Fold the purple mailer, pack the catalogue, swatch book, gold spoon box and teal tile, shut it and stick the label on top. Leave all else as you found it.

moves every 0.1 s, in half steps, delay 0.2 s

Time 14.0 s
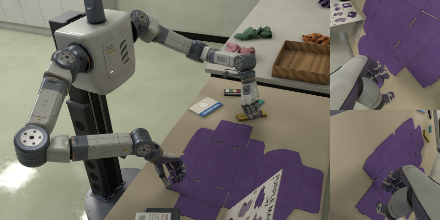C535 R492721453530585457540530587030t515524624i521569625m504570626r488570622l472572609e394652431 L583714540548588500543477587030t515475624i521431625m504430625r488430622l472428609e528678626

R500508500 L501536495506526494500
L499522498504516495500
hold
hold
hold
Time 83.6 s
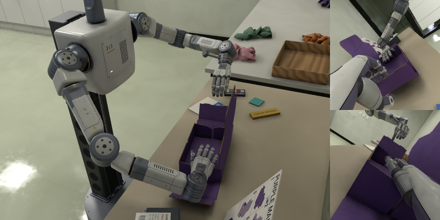C535 R518739483505586551534450580030t554604575i527644597m504653602r482645597l460621588e438680454 L545703569486590459529543586039t515480624i522426625m504426625r488426622l472423610e506675666

Rt502499500
Rl500499501
Rl500502497
Rt504498501
Rt505498501
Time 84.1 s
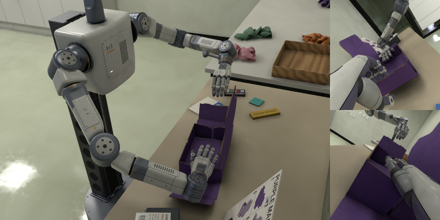C535 R518738483505586551533450580030t554604574i527644597m504653602r482645597l461620589e439680454 L545703569486591460529542586039t515480624i522426625m504426625r488426622l472423610e506675666

Rt505498500 L501518502498498501500t500511500i499489500m500489500r500489500l501492500
Rt502499500 L501546506495498503500
Rt501500500 L500572507490500503500
L496588500489500504500t500504500l500496499
L493586492489498504500
Rt499500500 L493572488490498503500e481536479
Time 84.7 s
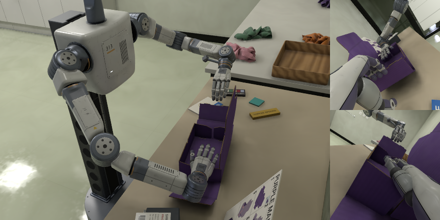C535 R518738483505586551533450580031t557603574i527644597m504653602r482645597l461621588e439680454 L545711570485589456528546584059t515490624i521416625m504416625r487415622l473415610e503679665

Rt499500500 L492548475486498504500l500499500
L487522450476500507500
L480506431468500509500
Rt501500500 L477500423465500511500
L478502424465500511500
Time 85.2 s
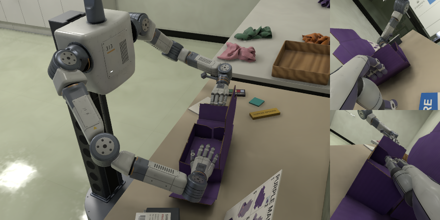C535 R518739483505586551534450580030t555604574i527644597m504653602r482645597l461621588e439680454 L542727565481581444524559577061t515492624i521416625m504415625r487415622l473412609e497691657

L479502426467500510500
Rt501499500 L482494434475500508500
L488480452487500505500i501499500e496512477
L491470466
Rt502499500 L492470470
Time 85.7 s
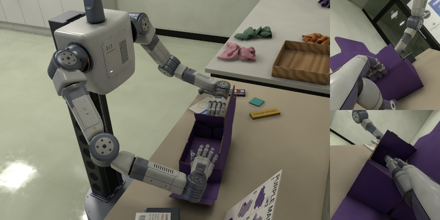C535 R518739483505586551533450580030t555604574i527644597m504653602r482645597l461621588e438680454 L536725545475559423518581556061t515491624i521416625m504415625r487415622l473412609e492703641

Rt503499501 L491478466505500497500
L490484459514500496500
Rl500499501 L491492461524500493500t500498500i500502500m500501500r500501500l500502500
Rl499502497 L494500474533500490500
Rt501499500 L497508483537500487500t500495500i499503500r500503500l500503500
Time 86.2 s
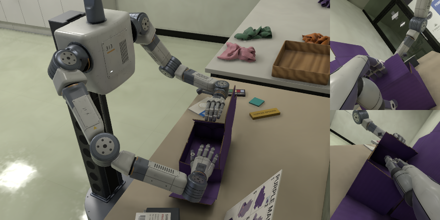C535 R518739483505586551533450580030t556604574i527644597m504653602r482645597l461621588e439680454 L533718536475561425518579558061t515491624i522415625m504415625r487415622l473412609e494703640

L498510485540500488500t501487499i499507500m500503500
Rt501500500 L499508487532498491500t501479498i499511500m500506500
Rt501500500 Lt500502500i500500501m500502500
L502504499i500497500m500500501
Rl500502497 Lt499512501i501495500
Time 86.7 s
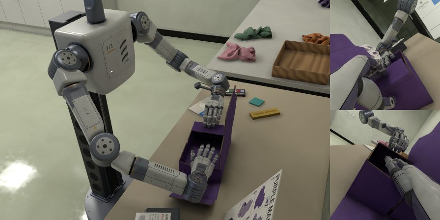C535 R518739483505586551534450580030t555604574i527644597m504653602r482645597l460621588e439680454 L532720532482583447525556579045t516480623i521421625m504418625r488417622l473416609e504696642

Rt502499500 Lt500506501m500498501
L501504497502502499500t500500501i500501500m500501500r500501500l500501500
L496508493516502495500t500497500
Rt501499500 L490512492530500492500t500495500i500504500m500504500r500504500l500503500
L489514493531500493500t500493499i500503500m500502500r500505500l500505500
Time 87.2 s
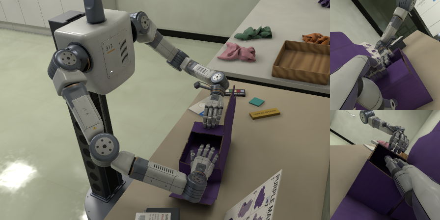C535 R518739483505586551534450580030t556604574i527644597m504653602r482645597l461620588e438680454 L532720532483584448525555580057t515490625i521418625m504418625r488418622l473416609e504695643

L489516497526500496500
L492518498522500498500
Rt503498501 L492520498522500498500
Rt504498501 L490518499521502499500t500496500i500505500m500505500r500505500l500504500
L490516503519502500500r500501500
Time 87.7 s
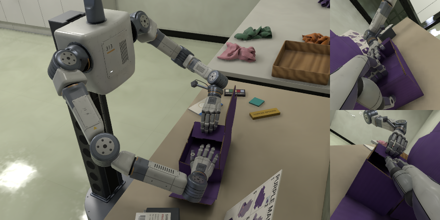C535 R518738483505586551534450580030t554604574i527644597m504653602r482645597l461620588e439680454 L529724532488594469528533590046t515482624i521421625m504420625r488423622l473421609e511691641

L490514503519502500500t500496500r500501500l500504500
Rt503499500 L490516503518502499500t501495500i500504500m500504500r500502500l500504500
L492520502520502498500i500504499m500504499r500502500l500504500
Rt500500499 L491528501522502498500t500496499i500505499m500505499
L495530499522502498500t500496499i500505499m500504499r500502500l500503500
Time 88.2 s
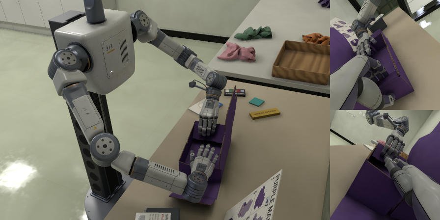C535 R518738483505586551533450580031t557603575i527644597m504653602r482645597l461620588e439680454 L527728534488598486529517594038t515478624i521425626m504424625r487425622l473426609e514690638

Rt499500499 L493532500521502499500m500503500
Rt500500499 L498522501513500499500l500502500
Rt499501500 L500514504t500497500i500503500m500503501r500502500
Rt499501500 L503508505t500495499i500504500m500503500l500501500
Rt498501500 L504506507t501494499i500505500m500504500l500501500
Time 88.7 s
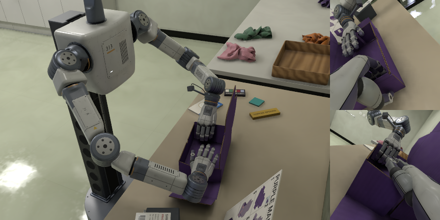C535 R518738483505586551533450580030t553604573i527644597m504653602r482645597l461621588e439680454 L525734534489599503530501595029t515473623i521429625m504428624r487428622l472431609e516690633

Rt497501500 Lt501494499i500506499m501505499r500503499l500502500
L503506505t501494499i500508499m501506499l500502500
L504506507t500493498i500509498m500507498r500503499l500502500
L504506507t500492498i500509498l500502500
Rt500500501 Lt500492498i500510498m500507498
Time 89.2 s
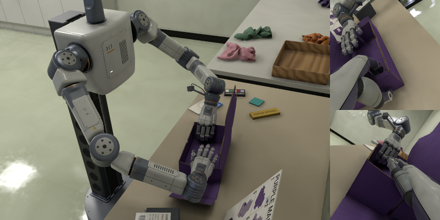C535 R518739483505586551533450580028t550606573i527644597m504653602r482645597l461621588e438680454 L525734535489599503530500595023t516469623i521431625m504430625r487430621l472433609e516690633

Lt501492498m501507498r500502500l500502500
Rt500499501 Lt501491497i500511497m501508498
Rt501499501 Lt501490497i499512497
Lt501489497m500508498r500502500l501502500
Rt504498501 Lt501489497i499512497
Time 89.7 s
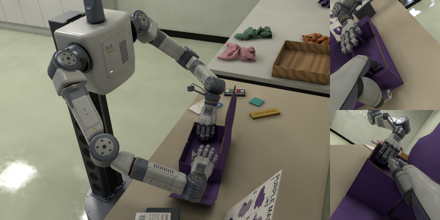C535 R518739483506586551533450580027t549606574i527644597m504653602r482645597l461621588e438680454 L525735536489599503530500595017t516465622i521434625m504433625r487432621l472435609e516690634

Rt504498500l500499501 Lt501487496i500513496m500508497r500502500
Rt505498500l499502497 Lt501486495i500514496m500509497r500503499l500502500
Rt503499500 L503502501t501485495
Rt501500500 Lt501484494i499514495m500509497r500503499l500502499
Lt501483494i499515495m501509497l500503499
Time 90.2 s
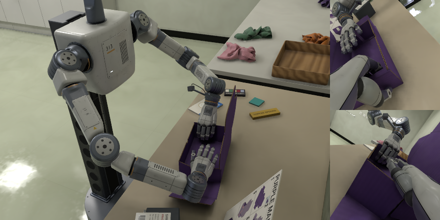C535 R518739483506586551533450580029t551605575i527644597m504653602r482645597l461619589e438680454 L525735536489599503530500595014t516464622i521436625m504435625r487434621l473436609e516690634

L502498499t502482493m501510496
Rl500502497 Lt502481492i500516494m501510496l500501500
L502502499t502479492i500517494m500510496l501502500
hold
Lt502478491i499518494m500511496
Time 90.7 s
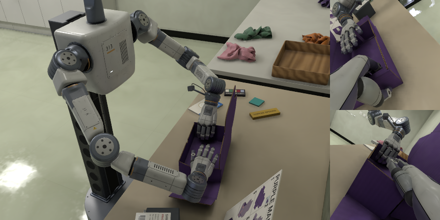C535 R518739483506586551533450580029t552605575i527644597m504653602r482645597l460621588e438680454 L525735536489599503530500595012t516463622i521437625m504436625r487435621l472437609e516689634

Rt501500499 Lt502477490i499519493m501512495r501502500
Lt502475489m501513495
Lt503474489i499520492l500502500
Rt501500500 Lt503473488r500502500
Rt500500501 L503502498495498512500t502476489i498518492
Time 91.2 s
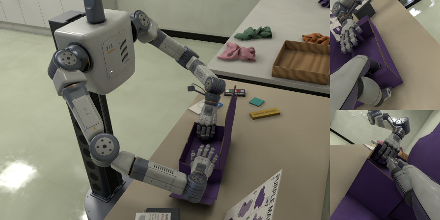C535 R518739483506586551533450580028t551605574i527644597m504653602r482645597l461620588e438680454 L525735536489599503530500595009t516462622i522438625m504438625r488436621l473438609e516689634

L504502500492496526500t501481492i497516494m500510495l500503499
Rt501499500 L506502499492496533500t500484494i497514495
Rt500499500 L508504498492496533500t501486495i499513495m501509496
Rt501499500 L508506498492494533500t501487496i500511496m501508497l500502500
L507508500492492533500i500509496m501506497r500501500l499501500
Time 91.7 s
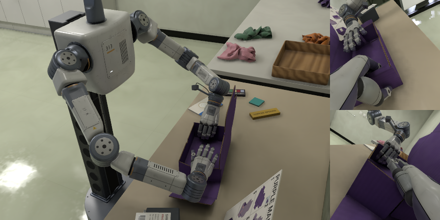C535 R518739483506586551533450580028t552605574i527644597m504653602r482645597l461620588e438680454 L525735537475597499528508596008t516462622i521440625m503439625r488437621l473438609e515690634

Rt501500500 L505524501496494525500t502485495i499507497m500504498
L507542503i500504498m500502499
R498522504504502502500 L507558503t503482493i500504499r500501500
R498522501 L507570503e492514486
L505568504t501483494
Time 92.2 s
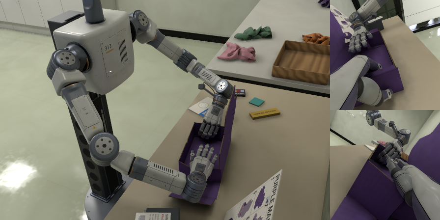C535 R517739483505586551533450580029t551605574i527644597m504653602r482645597l461620588e439680454 L525734536461592491525520595009t514467624i521444623m504443623r488438621l472439609e514692632

R509508495501500502500 L509508495501500502500
R511508496 L509506495r500501500
hold
Rt501499500 Lt498485495i500505498m500501500
Rt502499500 Lt499485495
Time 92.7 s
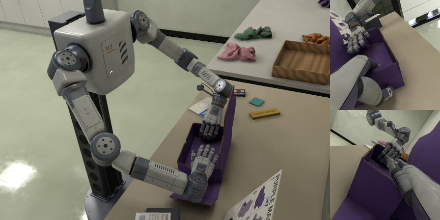C535 R518739483504586551533451580028t551605574i527644597m504653602r482645597l461621588e439680454 L527735535468594491529519594005t519464623i521444624m504443623r488439621l472439609e515692633

Rt501499500 Lr500501500
Li499504499
L501504502t500491497i500502499
L497492507t500499500i500501500r500499500
Rt499501500 L493486509t500502500i501498500m500498500r500497500l500498500
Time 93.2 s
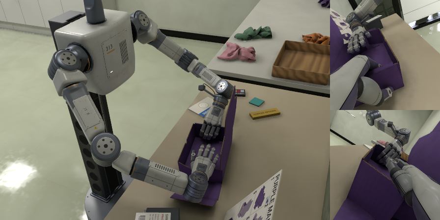C535 R518738483504586551533451580029t552604574i527644597m504653602r482645597l461621588e439680454 L527735535466593491528519594006t517465623i521444624m504444623r488441621l472439609e515692632

Lt501504500i500496500m500496500r500495500l500496500
L504478502501496502500t500507499i500492500m500490500r500492500l500493500
Rt503499500l500499500 L511446498507496496500t500508500i500490501m500489501l500493500
L516414500509496488500t499506501i500490501m500490501r500495501l501492500
Rl500502497 L517400509507498480500t499503501i500494501m500494501l501495500
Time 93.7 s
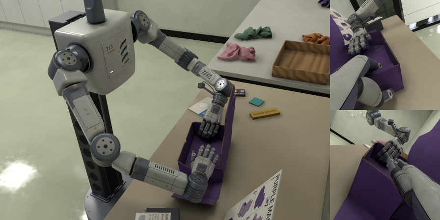C535 R518739483505586551533450580029t552605574i527644597m504653602r482645597l461621588e439680454 L526732536464593491526519595016t517469623i521439624m504438624r488436621l472435609e515691634

Rt500500501l499504495 L514418515502500480500i500499501m500499501r500499500l500498500
Rt501500500 L509456511500500488500t499500500i500501500m500502500
Lm500502500
hold
L499502498
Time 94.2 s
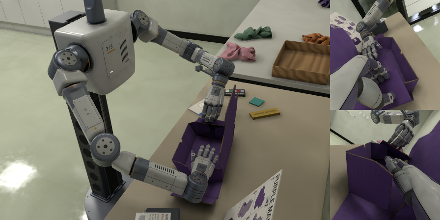C535 R518739483505586551533450580030t555604575i527644597m504653602r482645597l461620589e439680454 L530712538477597495526511596030t516475624i521431626m504430625r488431621l472429609e521682637

L500502500t500504500i500496500m500495500r500496500l500495500
R497504502502500508500 L511508519487500498500t500513500i500487500m500485500r500487500l501489500
R497500507504500511500 L526518540472500496500t500504500i500496500m500493500r500496500l500496500
R499496510505500516500 L531522549463500496500t500512500i500488500m500485500r500488500l500489500
R499494510506500518500 L531522540461500497500m500489500l500492500
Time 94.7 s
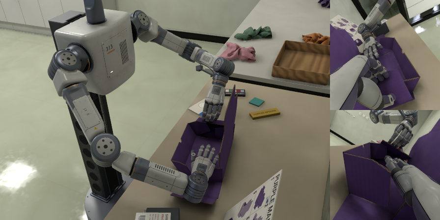C535 R518738483503586552534450580030t555604574i527644597m504653602r482645597l461620589e439680454 L531713540478597489527517595044t515482624i521424625m504423625r488423621l472421609e520682640

R500494507507500516500 L521520520464498498500m500492500
R500494507506500515500 L511520503469498500500m500500501
R500496507504500511500 L501518495472498500500m500503500
R499500503 L501518495472498500500m500503500
L502518496473500502500m500503500
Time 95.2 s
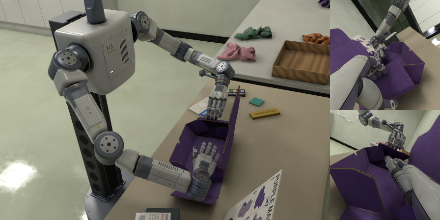C535 R518736485493583555540452578030t555604574i527644597m504653602r482645597l461620589e442679455 L537717546480589458526546585062t515491624i521415625m504412625r488415621l472413609e509687650

L501520495473500502500
L499518491471500506500
L497516488468500509500m499503500
L495514484468500512500
L495514484469500511500
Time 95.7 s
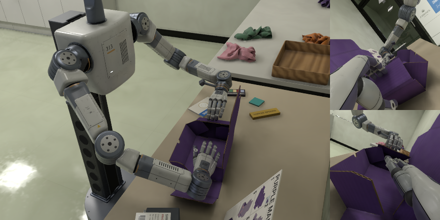C535 R518736486492583556541452577030t555604574i527644597m504653602r482645597l461620589e442679455 L537720544478574436524568570062t515491624i521415625m504414625r488414621l472413609e500696647

L493502481481500507500m500502500
L491486473e502502487
L490480467508500498500m501500500
L489484465519500493500t500499500i500501500m500501500r500503500l500503500
L490494471527500491500t500494500i500503500r500507500l500507500
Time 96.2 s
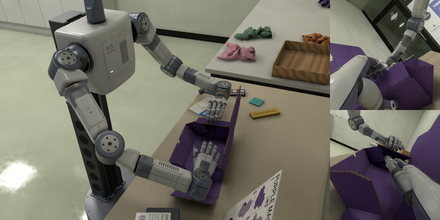C535 R518735485492583556541452577030t555604574i527644597m504653602r482645597l461620589e442679455 L535720538474560424519580557061t515492624i521415625m504417625r488414621l472413609e495702640

L494500478531500489500t500490500i500504500m500502500
L495506484533500490500
L496508486533500490500t500491500i500503500m500502500r500503500l500502500
L498508489532500488500i500503500m500504500r500503500l500502500
L498510492531500489500t500494500i500503500l500503500
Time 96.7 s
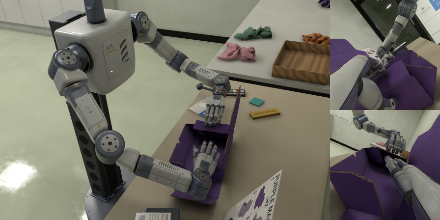C535 R518735486492583556541452578030t555604574i527644597m504653602r482645597l461620589e443678456 L533720533480580443525560576054t516487624i521419625m504418625r488421621l472420609e503697642

L500510496521500492500i500504500m500507500r500503500
L500514500511500498500t500495500l500502500
Lt500496499i500505500m500507499r500502500l500502500
Lt500497499
Lt499499500i500504500r500502500
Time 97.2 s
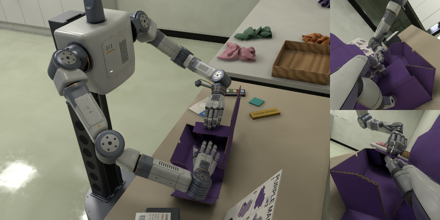C535 R518735486492583556541452577030t555604574i527644597m504653602r482645597l461620589e443678456 L533720531485589457529546584050t516482625i521419625m504416626r488425621l472423609e510691642

R497484502 Lt499500500i500503500m500507500
R492458502 Lt499501500
R486456497497500490500 L501514502
R483476491489500478500e447490462 Lt500501500i500502500
R481494488487500470500e446494467 Lt500502500i500501500m500504500r500494500l500492500
R482496485487500470500
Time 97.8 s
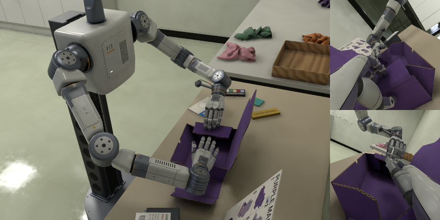C535 R516729485494584555540452578030t555604574i527644597m504653602r482645597l461620589e437677451 L533720531485589457529546584051t515483624i521419626m504416626r488425622l472424609e510692642

R482496485487500470500 Lt500504500i499500500m500504499l500494500
R480494486487498470500 Lt500503500m500505499
R482492485486498469500 Lm500507499
R482494485487500470500 Li500502500m500508499
R489494490492500479500 Li500503500m500509499
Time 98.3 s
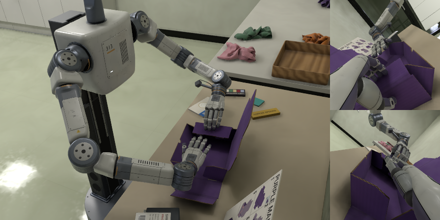C535 R512728482517588544526453584030t555604574i527644597m504653602r482645597l461620589e423676444 L533721531485589457529545584056t515486624i521418626m504414626r488419622l472417609e510692642

R497498495 Lm500510499
Lm500510499
Lm500511499
R501504502 Li500503500
R494524506500500496500 Lm500512499
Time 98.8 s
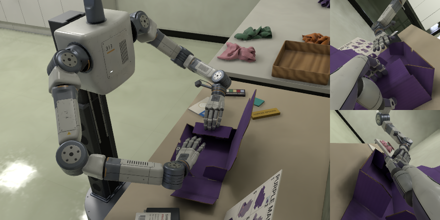C535 R510726479530587538519455587030t555604574i527644597m504653602r482645597l461620589e416676442 L533720531485589457529545584055t515487624i521418626m504415625r488419622l472417609e510692642

R488548512499500491500
R492546514505500497500 Li500503499m500513498
R503526517513498511500e520512514
R517514518515498521500e545504513 Lm500513498
R529520518513500530500e561504520
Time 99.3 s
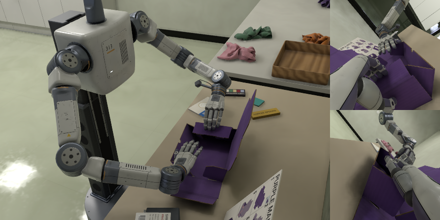C535 R508733481533586540517453587030t555604574i527644597m504653602r482645597l461620589e414680445 L533720531485589457529546584054t515487624i521420625m504417626r488419622l472417609e510692641

R540526513512500532500e575504528 Li500498501
R543530509512500532500e584504536
R536530506509500527500t501499501 Lm501507499
R525526504506500522500
R514520501503500512500 Lm501506500
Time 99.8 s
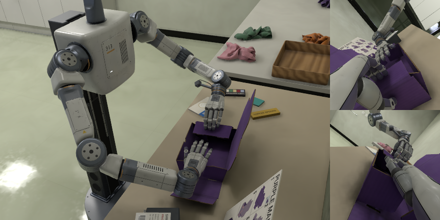C535 R515736485512586550529449581029t555604574i527644597m504653602r482645597l461620589e431680450 L533721531485589457529545584051t515487624i521420625m504422625r488419622l472417609e510692642

R505522497 Lm500504500
R501522497 Lm500500501
Lm500498501
Lm500497501
Lm500496501
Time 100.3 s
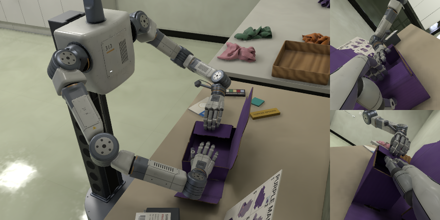C535 R518738485506586551533450580030t555604575i527644597m504653602r482645597l461620588e438680454 L533721532486589458529545585050t515488624i521419626m504426625r488419622l472417609e510692642

Lm500496500
R499514498504496507500t501500500 Lm500496500
R500506496505492509500
R504506491507492508500 Lm500498500
R512508488507494508500t501500500
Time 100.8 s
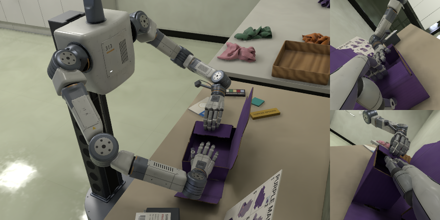C535 R518738485505586551533450580030t555604575i527644597m504653602r482645597l461620588e438680454 L532721532485590458529544585053t515488624i521419626m504421625r488419622l472417609e510692642

R508514490505498509500 Lt500499500
R501520497503498510500
R496522500t498501500
Rt496501500 Lm500501500
Rt496501500 Lt500498500
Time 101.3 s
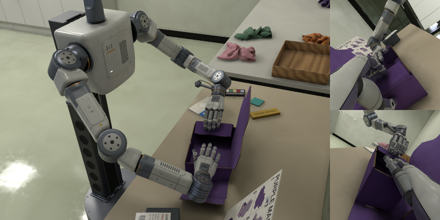C535 R520738483501585553532450580031t557603574i527644597m504653602r482645597l460620588e445679457 L533722532485590458529544585054t515488624i521419626m504419625r488419622l472417609e510692642

Rt499500500
Rt503499500
Rt502499500
R496520500505500509500t503499500 Lt501497500
R494520501506504515500t503499500 L501502497500494500500
R492518502509506523500t505499500 L500502496500488500500
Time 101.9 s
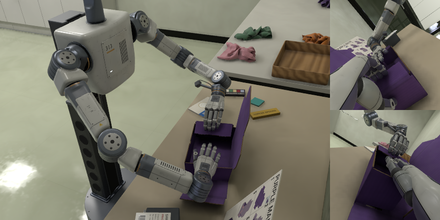C535 R520738483501585552532450581029t553605574i527644597m504653602r482645597l460621588e445678457 L533722532485590458529544585054t515488624i521419626m504419625r488419622l472417609e510692642

R493516504511506526500t503499500 L500504496500486500500
R494516506512506528500 L500504496500488500500
R494514506510506529500 Lt500497500
R493514504510506529500 L502502496
hold
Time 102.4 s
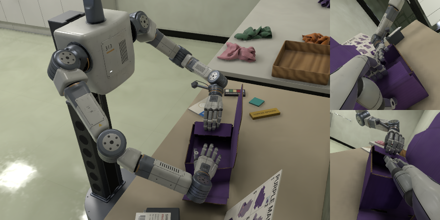C535 R519737483494583555542452577030t557604574i527644597m504653602r482645597l460621588e444679457 L532722532489590457521544587053t516487624i521419626m504419625r488419622l472417609e508692644

R498514504 L502502496501500502500
Rt499500500
hold
Rt498500500
Lt499498500
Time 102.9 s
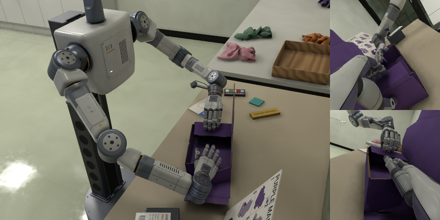C535 R518737484489581558550454574030t557603574i527644597m504653602r482645597l460621588e444679457 L532722532489590457520544587052t515487624i521419626m504419625r488419622l472417609e508692644

L505504497
Rt499501500
hold
hold
R498514504t499500501
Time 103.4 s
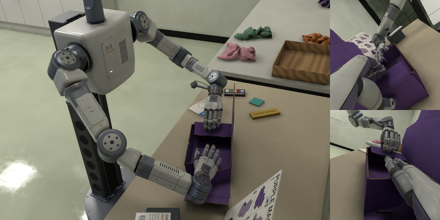C535 R518737484488581558550454574030t555604574i527644597m504653602r482645597l460621588e444679457 L532722531489590457520544587052t515487624i521419626m504419625r488419622l472417609e508692644

Rt500500501l500499501
Rl500502497 Lt499499500
L503502498500498500500t499498500
R497516502504498502500 L500504500504494500500
R497520502503498498500t501500500 L497506499509490499500i500501500r500506500l500506500
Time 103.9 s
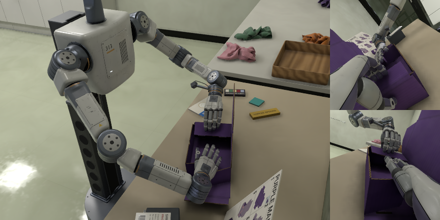C535 R518737484488581558550454574030t556604575i527644597m504653602r482645597l461619590e444679457 L532722531489590457520544587052t515487624i521419626m504419625r488419622l472417609e508692644

R497522502502498496500t501500500 L495510499513492499500t501492500i500504500m500502500
R495524503502498496500 L493514497517498501500
R492524502503498498500t501499500 L492518498520500502500t501493499i500504499m500503499r500503500l500503500
L492518495522502501500t501494499i500505499m500504500r500503500l500503500
Rt501499500 L489516497522502501500i500505499r500504500l500504500
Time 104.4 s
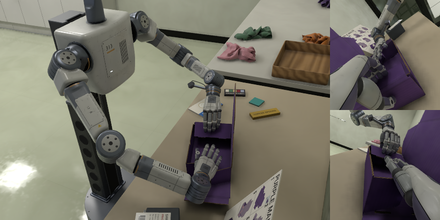C535 R519738484493582557547452574030t555604574i527644597m504653602r482645597l461621588e443680457 L531723532492593465516536592047t514483625i521422626m504421625r488424622l472422609e509690645

L490514499520502502500t501496499m500503500
Rt502499501 L491516501517500501500t501494499i500504500m500503500r500503500l500503500
Rt503499501 L493518500517500501500t500493499
L491522501520502502500t501493500i500503500m500503500
Rt500500501 L492528498522502501500t501494500i500504500m500503500r500502499l501502500
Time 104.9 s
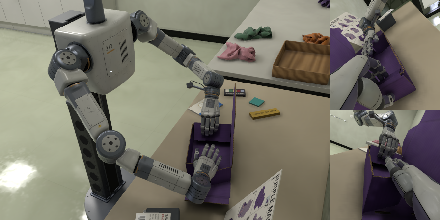C535 R519738484493582557546452575030t555604574i527644597m504653602r482645597l461621588e443680457 L528727533491598482516520597036t515477623i521427625m504425625r488428622l472427609e513689641

Rt500500501 L493532497522502501500t501494499i500505499m500504499r500503499l501503500
Rt501499500 L495530496519502500500t501493498i500507499m500504499r500502500l500504500
Rt501500500 L497520499513500502500t500491498i500507499m500504499
Rt501500500 L501508502t500491498m500503500l500502500
Lt501490498i500504499m500503500r500502500l500502500
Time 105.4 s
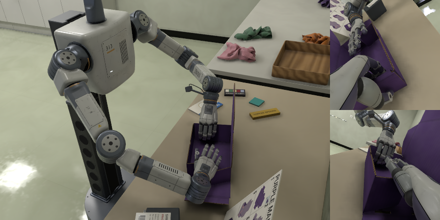C535 R519738484493582557546452575030t555604575i527644597m504653602r482645597l461621588e443680457 L526734534489599500518502598024t515471623i521433624m504430624r488431621l473431609e515690635

L503504501t501490498i500505499m500503500l500503500
Rt502499500 L503504501t501490498i500506499m500504500
Rt502499500 L503502501t501489497i500507499r500502500l500503500
Rt501499500 L503502501t501489496i500507498m500504499
Lt501488496i500508498m500504499r500502500l500503500
